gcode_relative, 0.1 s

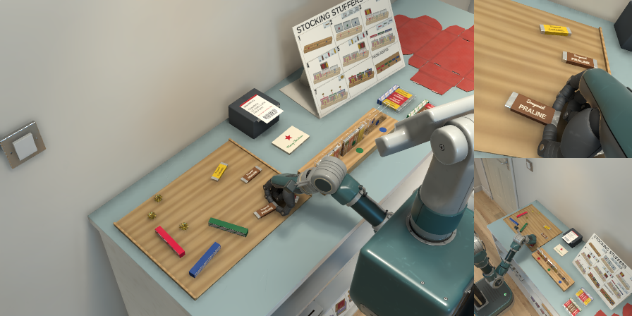R 474 -116 2, 7 33 -94, 98 -21 0, 10, tips 18 29 106, 18 63 107, 7 44 73, -10 40 64, -21 39 59. Base. Camera -89 588 1149, 48 -49 -73, -72 -69 -2

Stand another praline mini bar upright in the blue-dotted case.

G91 G1 X-0.2 Y-0.1 Z3.0 A0.0 B0.0 C0.0 S0.0
M100 (index) 0.1 -1.9 -0.2
M100 (middle) 0.0 0.1 -1.5
M100 (ring) 0.0 0.0 -1.4
M100 (little) 0.5 0.5 -1.4
